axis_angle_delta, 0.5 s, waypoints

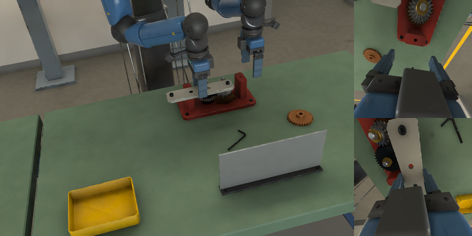R 420 -79 123, 0 0 -100, 96 -29 0, 52. L 417 134 126, 0 0 -100, -96 29 0, 94. Base. Camera 1275 -585 807, -70 34 -63, 50 86 -10

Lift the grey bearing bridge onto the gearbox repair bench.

right position: 4.1 -8.7 -5.2; rotation: -0.78 -0.55 -0.31 0.4; gripper: 4.1
left position: -3.6 -11.6 -1.8; rotation: -0.96 -0.21 0.16 0.2
base: 0.0 0.0 0.0
